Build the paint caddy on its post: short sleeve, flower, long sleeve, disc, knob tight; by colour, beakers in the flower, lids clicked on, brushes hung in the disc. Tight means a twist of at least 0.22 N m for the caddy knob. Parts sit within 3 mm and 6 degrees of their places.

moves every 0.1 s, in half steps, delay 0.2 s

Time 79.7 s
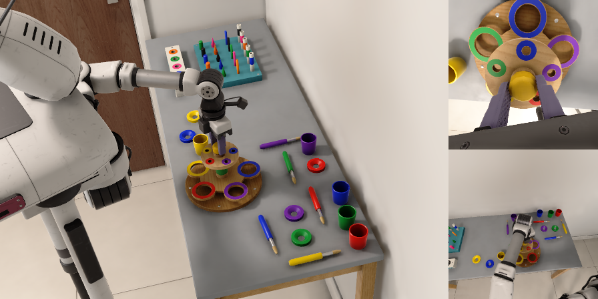C542 R468798580499600501545501411034e378733586

R501498496500628502500e499524504
R501498496500628502500
R501498494498628502500
R501498494498628502500
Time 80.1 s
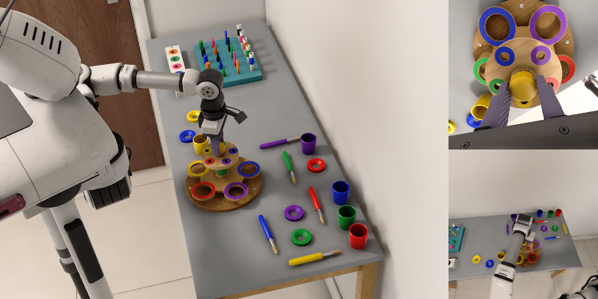C542 R468798580499600501466501406034e378737587

R499498494498628502500
R499498496500628502500
R499498496499628504500
R499498496499628504500
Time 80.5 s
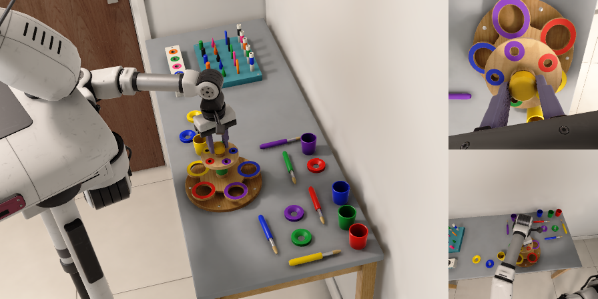C542 R468798580499600501406500466034e378740587

R499498496499616504500e504514503
R497498495499592504500
R497498495499574504500
R497498495500570502500
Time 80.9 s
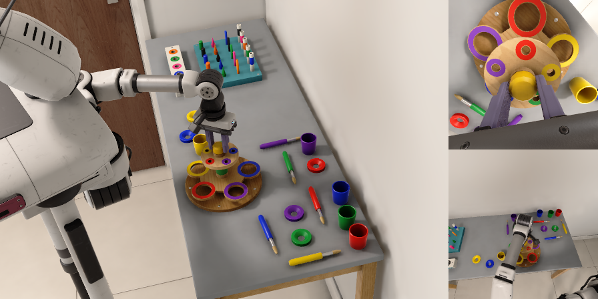C542 R468798580500600502413499549034e378743587

R498498498500570502500
R498498498500570502500
R502498500502556502500
R502500500502532500500
